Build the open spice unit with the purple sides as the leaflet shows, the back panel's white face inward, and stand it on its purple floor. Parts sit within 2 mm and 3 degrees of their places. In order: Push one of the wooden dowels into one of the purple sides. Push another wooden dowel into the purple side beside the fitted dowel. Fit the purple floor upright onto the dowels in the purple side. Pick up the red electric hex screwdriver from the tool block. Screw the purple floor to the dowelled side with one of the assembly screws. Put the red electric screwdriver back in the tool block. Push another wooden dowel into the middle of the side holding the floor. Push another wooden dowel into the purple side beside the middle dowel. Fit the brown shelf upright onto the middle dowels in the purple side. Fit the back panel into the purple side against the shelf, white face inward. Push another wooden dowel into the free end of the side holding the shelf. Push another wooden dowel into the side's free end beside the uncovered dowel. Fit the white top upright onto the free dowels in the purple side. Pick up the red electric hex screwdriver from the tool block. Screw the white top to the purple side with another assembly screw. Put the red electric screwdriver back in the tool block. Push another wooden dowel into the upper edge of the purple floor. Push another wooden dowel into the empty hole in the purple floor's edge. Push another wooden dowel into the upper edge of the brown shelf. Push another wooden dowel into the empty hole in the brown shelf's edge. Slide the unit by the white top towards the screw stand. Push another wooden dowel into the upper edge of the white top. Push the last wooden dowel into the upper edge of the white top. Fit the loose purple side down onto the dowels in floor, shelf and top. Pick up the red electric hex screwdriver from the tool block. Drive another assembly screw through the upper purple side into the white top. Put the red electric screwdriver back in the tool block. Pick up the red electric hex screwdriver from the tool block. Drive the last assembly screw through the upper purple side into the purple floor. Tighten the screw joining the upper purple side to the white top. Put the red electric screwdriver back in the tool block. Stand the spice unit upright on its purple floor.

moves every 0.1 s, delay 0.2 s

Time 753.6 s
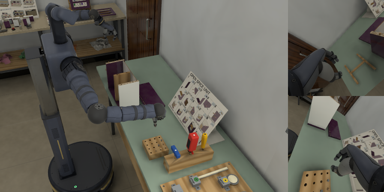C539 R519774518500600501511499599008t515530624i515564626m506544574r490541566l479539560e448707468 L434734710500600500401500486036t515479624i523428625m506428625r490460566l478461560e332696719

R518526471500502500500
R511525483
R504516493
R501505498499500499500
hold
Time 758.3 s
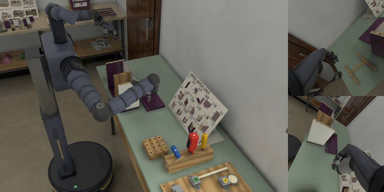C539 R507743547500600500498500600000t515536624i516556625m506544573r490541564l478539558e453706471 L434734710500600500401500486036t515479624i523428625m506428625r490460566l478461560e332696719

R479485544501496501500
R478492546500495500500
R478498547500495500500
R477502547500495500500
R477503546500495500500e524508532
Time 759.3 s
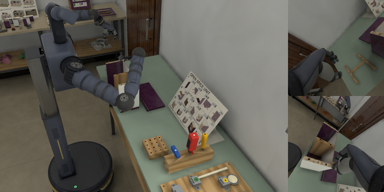C539 R483734595500600500481500598000t515536624i516556625m506544573r490541564l478539558e478714500 L434734710500600500401500486036t515479624i523428625m506428625r490460566l478461560e332696719

R479505544501496500500
R484512531500497500500
R491518517
R496513506501499500500
R499505500
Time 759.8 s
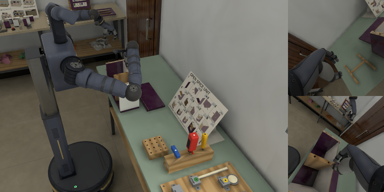C539 R472738618500600499473501596000t515536624i516556625m506544573r490541564l478539558e486718522 L434734710500600500401500486036t515479624i523428625m506428625r490460566l478461560e332696719

hold
hold
hold
hold
hold
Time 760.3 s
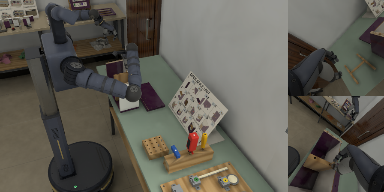C539 R471741620500600500472500596000t515536624i516556625m506544573r490541564l478539558e485720523 L434734710500600500401500486036t515479624i523428625m506428625r490460566l478461560e332696719

hold
hold
hold
R500503500t501502500
R501507499
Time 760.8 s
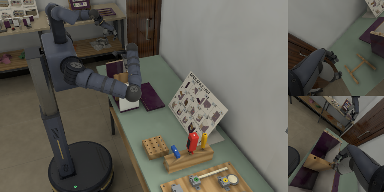C539 R471741620500600500472500596000t515536624i516556625m506544573r490541564l478539558e485720523 L434734710500600500401500486036t515479624i523428625m506428625r490460566l478461560e332696719

R501508499t501503500i500498500m500500499
R500506500
R500503500
hold
R500495500
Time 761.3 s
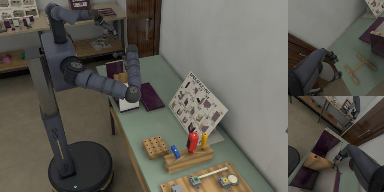C539 R471744620500600500472500596000t515536625i516556626m506544572r490541564l478539558e485721522 L434734710500600500401500486036t515479624i523428625m506428625r490460566l478461560e332696719

R500490500
R500492500
R499497500i501497499
hold
hold
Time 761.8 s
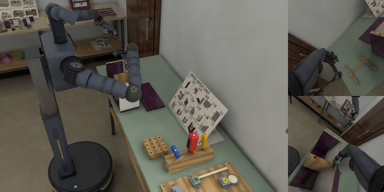C539 R471742620500600500472500596000t516538624i516554625m506544572r490541564l478539558e485720523 L434734710500600500401500486036t515479624i523428625m506428625r490460566l478461560e332696719

hold
Ri499501500
Rt500497500i499505501m500500501r500500501l501500501
Rt499494500i498509501m500500502r500500502
Rt500493500i499509500l500500502
Ri499506500m500500502
Rt500497500
hold
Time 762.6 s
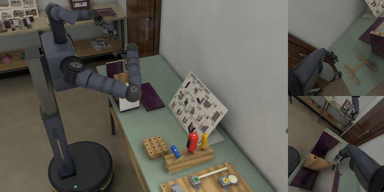C539 R471742620500600500472500596003t515533624i516560625m506544573r490541566l479539559e485720523 L434734710500600500401500486036t515479624i523428625m506428625r490460566l478461560e332696719

hold
R501498497
R502495492
R503496490
R503501490
R502507493
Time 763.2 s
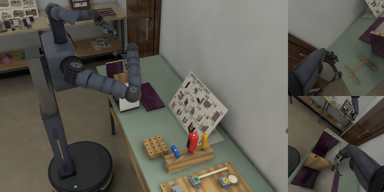C539 R472740618500600500472500596007t515531624i515563625m506544575r490541566l478539560e485720522 L434734710500600500401500486036t515479624i523428625m506428625r490460566l478461560e332696719

R500510496
R499512498499500500500
R499514499
R499514498498500501500
R499514497
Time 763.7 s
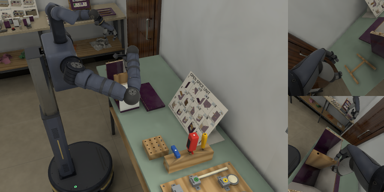C539 R472744615500600500472500596008t515531624i515564626m506544575r490541566l478539560e484721518 L434734710500600500401500486036t515479624i523428625m506428625r490460566l478461560e332696719

R498512497498499501500
Ri500499500
hold
hold
hold
hold
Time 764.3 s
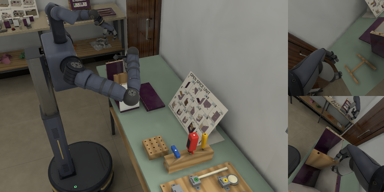C539 R472745616499600501472499596008t515530624i515563625m506544575r490541566l478539560e483722518 L434734710500600500401500486036t515479624i523428625m506428625r490460566l478461560e332696719

R500492498498500500500e503491502
R502476495499501499500
R508473481500502499500
R513485463500503500500
R516495451500504500500
R518500447500505500500
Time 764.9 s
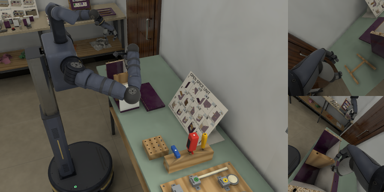C539 R474738612500600500474500596008t515530624i515563625m506544575r490541566l478539560e484718515 L435734710500600499401500486036t515479624i523428625m506428625r490460566l478461560e332696719

R518503448500505500500
R518505449500505500500
R517509450499505500500i500501500
R517512450499505500500
R517517451500505500500
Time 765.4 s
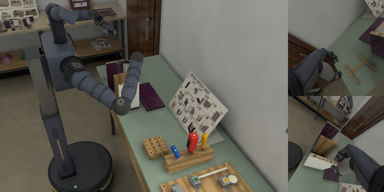C539 R483738585500600501482499598008t515530624i515563625m506544575r490541566l478539560e471715489 L435734710500600500401500486036t515479624i523428625m506428625r490460566l478461560e332696719

R517520452500505500500
R517523453499505500500
R517523453500504500500
R517524454500504500500
R516524454499505500500
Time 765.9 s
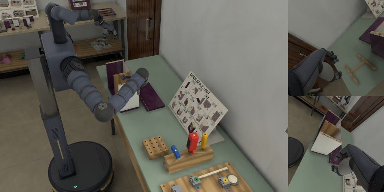C539 R493748559500600500492500600008t515530624i515563625m506544575r490541566l478539560e453707471 L434734710500600500401500486036t515479624i523428625m506428625r490460566l478461560e332696719

R516524453499505500500
R516524453500505500500
R516524453500504500500
R517524453500504500500
R517523454500505500500
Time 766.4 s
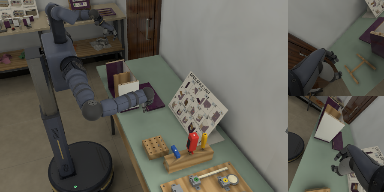C539 R502760533500600500500500600008t515530624i515563625m506544575r490541566l478539560e442698464 L434734710500600500401500486036t515479624i523428625m506428625r490460566l478461560e332696719

R516524454499505500500
R516524453499504500500
R516524454500504499500
R516524454500505500500
R516524456499505500500
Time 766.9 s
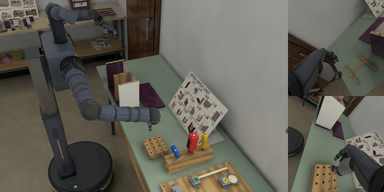C539 R511773508500600500509500600008t515530624i515563625m506544575r490541566l478539560e442699464 L434734710500600500401500486036t515479624i523428625m506428625r490460566l478461560e332696719

R512525467499503500500
R507525480
R503517491499501500500
hold
hold
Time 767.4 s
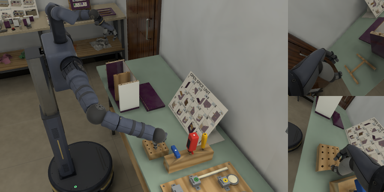C539 R518787489500600501515500599008t515530624i515563625m506544575r490541566l478539560e447707467 L434734710500600500401500486036t515479624i523428625m506428625r490460566l478461560e332696719

hold
hold
hold
hold
hold
hold
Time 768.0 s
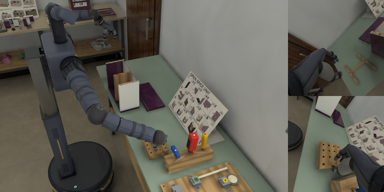C539 R519788488500600500516500599008t515530624i515563625m506544575r490541566l478539560e447708468 L434734710500600500401500486036t515479624i523428625m506428625r490460566l478461560e332696719

R500506501
R501513502501499499500
R501515502
R500512501500500500500
R500507500
R500502500
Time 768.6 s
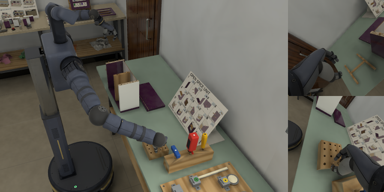C539 R519793489501600501515499599008t515530624i515563625m506544575r490541566l478539560e448710469 L435734710500600500401500486036t515479624i523428625m506428625r490460566l478461560e332696719

hold
Rt500504500i500496500
Rt500505500i500495500
hold
Rt500504500i501494500
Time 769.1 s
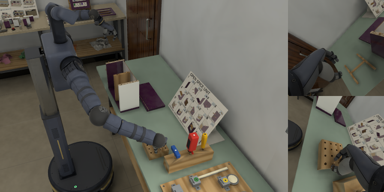C539 R519794489500600500515500599006t515532624i515562626m506544575r490541566l478539560e449711469 L434734710500600500401500486036t515479624i523428625m506428625r490460566l478461560e332696719

Rt500504500i501495500
Rt500504500i501494500
Rt500501499i500497499
Rm500500499r500500499l501500499
R500500500m500500498
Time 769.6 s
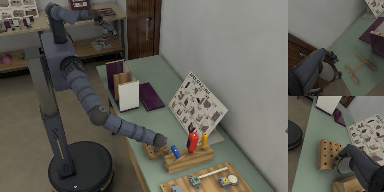C539 R519794489500600500515500599000t515537625i516557626m506544575r490541566l478539560e449711469 L434734710500600500401500486036t515479624i523428625m506428625r490460566l478461560e332696719

R500494500t500501500
R500486500r500500499l500500499
R499475501
R497467504i500499500
R491463515500499500500
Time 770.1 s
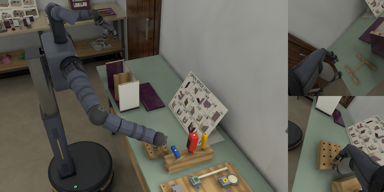C539 R519790489500600500515500599000t515535625i516556625m506544573r490541565l479539559e448710468 L435734710500600500401500486036t515479624i523428625m506428625r490460566l478461560e332696719

R485464528500497500500
R482467536500496500500t500502499
R481468539501496500500e485483493
R480468540501496500500e485488494
R480468539500496501500e488490496
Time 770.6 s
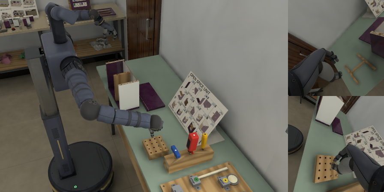C539 R512771501501600500511500599000t515536624i516556626m506544573r490541565l479539558e441698464 L434734710500600500401500486036t515479624i523428625m506428625r490460566l478461560e332696719

R480469538500496501500
R480469539501496500500
R481468539501496500500
R481468539500496501500
R480469540500496501500
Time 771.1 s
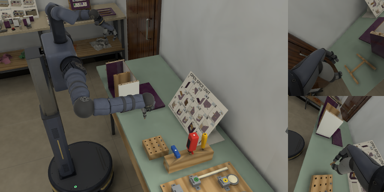C539 R501754522501600500503500600000t515536624i516556626m506544573r490541565l479539558e435692462 L434734710500600500401500486036t515479624i523428625m506428625r490460566l478461560e332696719

R480469540501496500500t501501500
R480471540501496500500
R479473541500496500500
R478479544500496500500t500502500
R478486546500495501500
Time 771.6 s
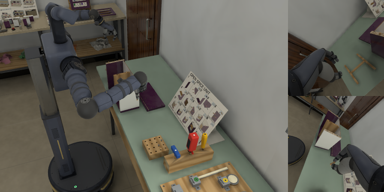C539 R490738544501600500496500600000t516536624i516556626m506544573r490541565l479539558e438694463 L434734710500600500401500486036t515479624i523428625m506428625r490460566l478461560e332696719

R477493547501495501500
R476499548501495500500
R476502549500495500500
R476503549500495500500
R476504548500496500500
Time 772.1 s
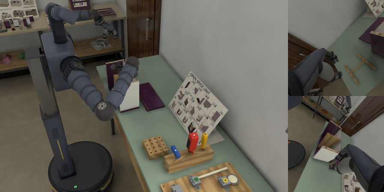C539 R479733566501600500488500599000t515536625i516556626m506544573r490541565l479539558e455707473 L434734710500600500401500486036t515479624i523428625m506428625r490460566l478461560e332696719

R476504548500496500500e536515546
R476503548501495500500e533512550
R476503548501495500500e529511553
R475504548501495500500e525509555
R477505546500495500500
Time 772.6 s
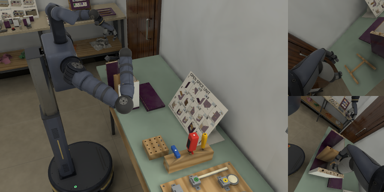C539 R464735595501600500478500598000t515536625i516556626m506544573r490541565l479539558e476718497 L434734710500600500401500486036t515479624i523428625m506428625r490460566l478461560e332696719

R483512533
R490518519501498500500
R496514507
hold
hold
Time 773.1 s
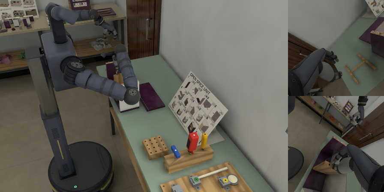C539 R455741613500600500472500596000t515536625i516556626m506544573r490541565l479539558e484723520 L434734710500600499401500486036t515479624i523428625m506428625r490460566l478461560e332696719

hold
hold
hold
hold
hold
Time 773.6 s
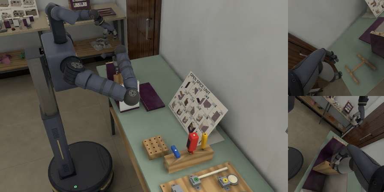C539 R455741613501600501472500596000t515536625i516556626m506544573r490541565l479539558e484724520 L434734710500600500401500486036t515479624i523428625m506428625r490460566l478461560e332696719

hold
hold
R500504500t500502499
R501508500m500500499
R501509499
R501506499r500500499
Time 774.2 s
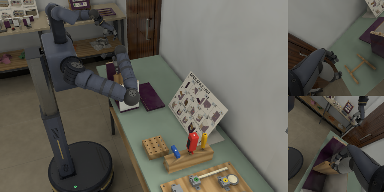C539 R455742613501600501472500596000t515536625i516556626m506544573r490541565l479539558e483724520 L434734710500600500401500486036t515479624i523428625m506428625r490460566l478461560e332696719

R500504500l500500499
R500500500i501498499
R500494500i500499499
R500489500t499503501i500496500m500500503r500500502l500500502
R500492500i500498501
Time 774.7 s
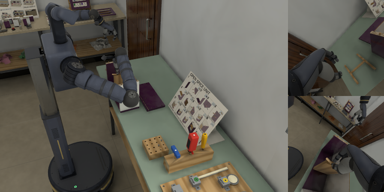C539 R455744613501600501472500596000t516538624i516555625m506544572r491540564l479539558e483726519 L434734710500600500401500486036t515479624i523428625m506428625r490460566l478461560e332696719

R500497500t500503500i501497500m500500502
Ri500497499
Rt500503499i500496499m500500499r500500499l500500499
Rm500500498
hold
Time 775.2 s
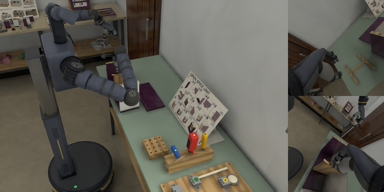C539 R455741613501600501472500596000t515540625i517552626m506544574r491540566l479539559e483724519 L434734710500600500401500486036t515479624i523428625m506428625r490460566l478461560e332696719

Rr499500499
Rt500501500i500499500
Rt500497500i499504501m500500501r500500501
Rt501492500i499510500l501500501
Rt500492499i498513500m500500502r500500502
Ri499509499
Rt500497500
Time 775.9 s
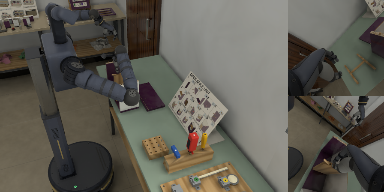C539 R455742613501600501472500596000t515537625i516554626m506544573r490540565l479539559e483724519 L434734710500600500401500486036t515479624i523428625m506428625r490460566l478461560e332696719

hold
hold
R501498497
R502495493
R503496491
R503501491
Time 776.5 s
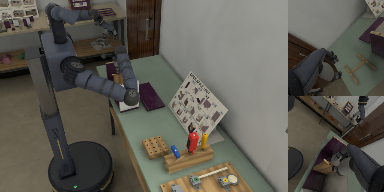C539 R455741612501600501472500596008t515530624i515563625m506544575r490540566l479539559e483724519 L434734710500600500401500486036t515479624i523428625m506428625r490460566l478461560e332696719

R502506493
R500509497
R499511499
R499512500499500500500
R499510499499500501500
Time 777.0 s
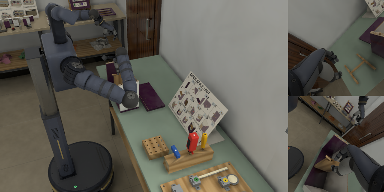C539 R456742609501600501472500596008t515530624i515563625m506544575r490540566l479539559e482724514 L434734710500600500401500486036t515479624i523428625m506428625r490460566l478461560e332696719

R499508499499500501500
R500505498
hold
hold
hold
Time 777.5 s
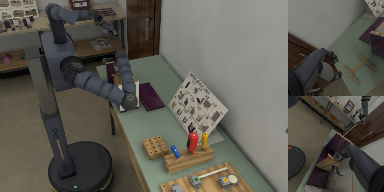C539 R456747608500600499472501596008t515530624i515563625m506544575r490540566l479539559e481727513 L434734710500600500401500486036t515479624i523428625m506428625r490460566l478461560e332696719

hold
R500498500
R499489500
R500479500
R500475502
R501476503501500499500
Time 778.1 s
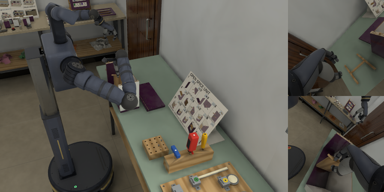C539 R456745608500600499472501596008t515530624i515563625m506544575r490540566l479539559e481726514 L434734710500600500401500486036t515479624i523428625m506428625r490460566l478461560e332696719

R501485502
hold
hold
hold
B497500500
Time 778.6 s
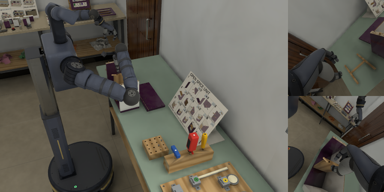C539 R456736609501600500472500596008t515530624i515563625m506544575r490540566l479539559e484721517 L434734710500600500401500486036t515479624i523428625m506428625r490460566l478461560e332696719

B487500500
B473500500
B459500500
B449500499
B442500499
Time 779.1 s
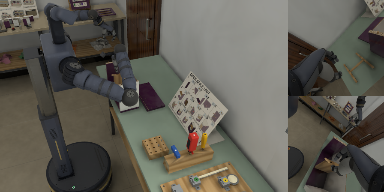C539 R453737607500600500472500596008t515530624i515563625m506544575r490540566l479539559e478721515 L431735709499600499401499486036t515479624i523428625m506428625r490460566l478461560e327696717

B439500499
B440500500
B445500500
B453500500
B464500500
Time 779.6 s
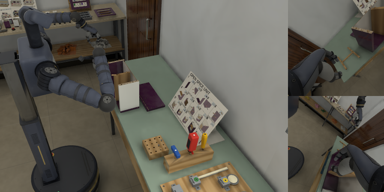C539 R423736594501600500472500596008t515530624i515563625m506544575r490540566l479539559e450721502 L401734696500600500401500486036t515479624i523428625m506428625r490460566l478461560e299696705

B478500500
B491500500
hold
hold
hold
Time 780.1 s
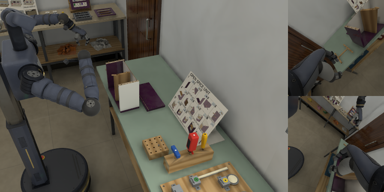C539 R407736588501600500472500596008t515530624i515563625m506544575r490540566l479539559e435721496 L385733689500600500401500486036t515479624i523428625m506428625r490460566l478461560e283696698

hold
hold
hold
hold
hold
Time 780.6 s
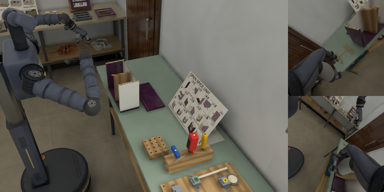C539 R408736588501600500472500596008t515530624i515563625m506544575r490540566l479539559e435721496 L386734689500600500401500486036t515479624i523428625m506428625r490460566l478461560e284696699

hold
R502502503502502493500
R505504507503503485500
R506505508503503482500
R507505508504504482500
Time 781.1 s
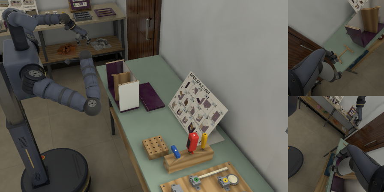C539 R409737589504600501473500596008t515530624i515563625m506544575r490540566l479539559e435721496 L386734689500600500401500486036t515479624i523428625m506428625r490460566l478461560e284696699

R507505509504504482500
R507505509504504482500
R507506508504504483500
R507506508504503483500
R507506509504503482500
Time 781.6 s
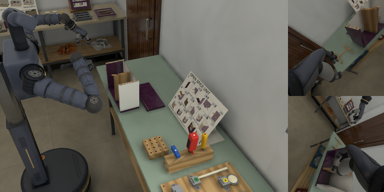C539 R414739594537593506480501598008t515530624i515563625m506544575r490540566l479539559e437721501 L386734689500600500401500486036t515479624i523428625m506428625r490460566l478461560e284696699

R507506509504504482500
R507507509504504482500
R507507509504504482500
R508506509504504482500
R508506509504504482500
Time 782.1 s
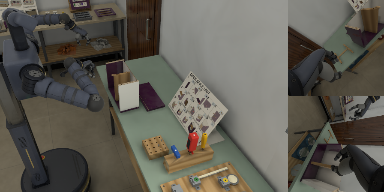C539 R419742599565575509487499599008t515530624i515563625m506544575r490540566l479539559e437725508 L386734689500600500401500486036t515479624i523428625m506428625r490460566l478461560e284696699

R508507509504504482500
R508507509503504482500
R508507509503504482500e499507512
R508507509504503482500
R509507509504503482500
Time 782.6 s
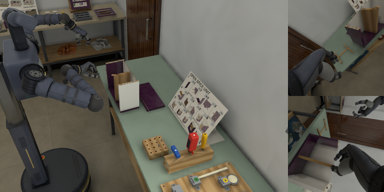C539 R424745604587549508494495600008t515530624i515563625m506544575r490540566l479539559e435731515 L386734689500600500401500486036t515479624i523428625m506428625r490460566l478461560e284696699

R509507509504504483500
R510507509504504483500
R510507509504503483500
R514507507503502486500e499501505
R518506505502502491500e502497500
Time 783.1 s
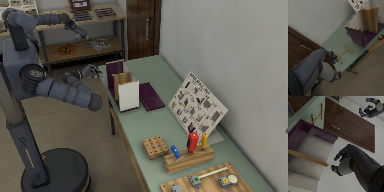C539 R429748608598519504498489599008t515530624i515563625m506544575r490540566l479539559e433736521 L386734689500600500401500486036t515479624i523428625m506428625r490460566l478461560e284696699

R520504502501501495500e502495496
R517503500
R510501499
hold
hold
